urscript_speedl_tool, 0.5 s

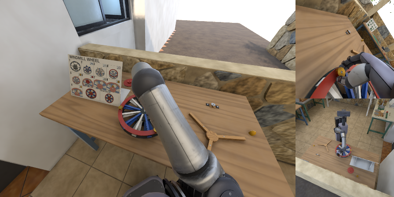R 62 453 473, -1 100 0, 97 1 -25, 16, tips 9 23 104, 20 52 105, 6 53 105, -8 37 47. Base. Head -26 46. Camera 541, 0 72 70, 100 0 0

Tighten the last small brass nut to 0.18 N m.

speedl(in_tool([-0.001, 0.000, 0.000, 0.00, 0.02, 0.31]), a=5)
rq_move(255)
set_thumb([0.000, 0.000, 0.000])
set_index([0.000, -0.002, -0.002])
set_middle([0.001, 0.014, 0.012])
set_ring([0.000, 0.000, 0.000])
set_base([0.000, 0.000, 0.000])
set_head([0.00, 0.00])
